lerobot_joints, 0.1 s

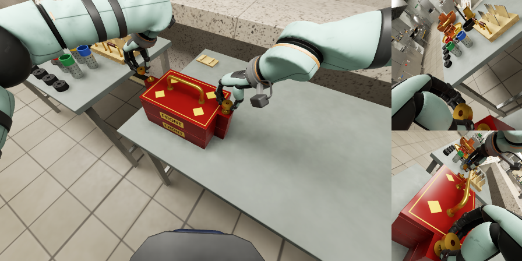R joints 129 65 -110 118 -105 39 -150, 507 -68 155, 0 0 -100, 69 72 0, 23, tips 13 21 104, 20 56 105, 5 56 105. L joints 110 43 -87 70 121 -132 168, 650 204 160, 0 1 -100, -27 -96 -1, 22, tips 13 -20 105, 19 -54 106, 6 -55 105. Torso joints 154. Base. Camera 203 3 472, 56 3 -83, 4 -100 -1
{"right_j1.pos": 128.9, "right_j2.pos": 64.6, "right_j3.pos": -109.9, "right_j4.pos": 118.3, "right_j5.pos": -104.6, "right_j6.pos": 39.0, "right_j7.pos": -150.1, "right_grip.pos": 28, "right_thumb_x.pos": 13.1, "right_thumb_y.pos": 21.0, "right_thumb_z.pos": 104.3, "right_index_x.pos": 20.1, "right_index_y.pos": 56.5, "right_index_z.pos": 104.9, "right_middle_x.pos": 5.4, "right_middle_y.pos": 56.3, "right_middle_z.pos": 105.4, "left_j1.pos": 110.1, "left_j2.pos": 43.5, "left_j3.pos": -87.1, "left_j4.pos": 69.6, "left_j5.pos": 121.2, "left_j6.pos": -132.4, "left_j7.pos": 168.1, "left_grip.pos": 28, "left_thumb_x.pos": 13.1, "left_thumb_y.pos": -20.1, "left_thumb_z.pos": 104.8, "left_index_x.pos": 19.4, "left_index_y.pos": -54.5, "left_index_z.pos": 105.5, "left_middle_x.pos": 5.9, "left_middle_y.pos": -55.4, "left_middle_z.pos": 105.2, "t1.pos": 154.3, "forward.pos": 0.0, "left.pos": 0.0, "turn_left.pos": 0.0}

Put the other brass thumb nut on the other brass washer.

{"right_j1.pos": 128.8, "right_j2.pos": 64.6, "right_j3.pos": -109.8, "right_j4.pos": 118.3, "right_j5.pos": -104.9, "right_j6.pos": 38.7, "right_j7.pos": -149.8, "right_grip.pos": 10, "right_thumb_x.pos": 13.1, "right_thumb_y.pos": 29.4, "right_thumb_z.pos": 102.5, "right_index_x.pos": 19.7, "right_index_y.pos": 53.7, "right_index_z.pos": 104.3, "right_middle_x.pos": 5.2, "right_middle_y.pos": 51.3, "right_middle_z.pos": 103.6, "left_j1.pos": 113.6, "left_j2.pos": 40.1, "left_j3.pos": -93.1, "left_j4.pos": 67.4, "left_j5.pos": 125.2, "left_j6.pos": -129.1, "left_j7.pos": 169.8, "left_grip.pos": 9, "left_thumb_x.pos": 13.0, "left_thumb_y.pos": -29.4, "left_thumb_z.pos": 102.8, "left_index_x.pos": 18.6, "left_index_y.pos": -49.5, "left_index_z.pos": 104.3, "left_middle_x.pos": 5.4, "left_middle_y.pos": -51.2, "left_middle_z.pos": 104.3, "t1.pos": 154.6, "forward.pos": 0.0, "left.pos": 0.1, "turn_left.pos": 0.0}
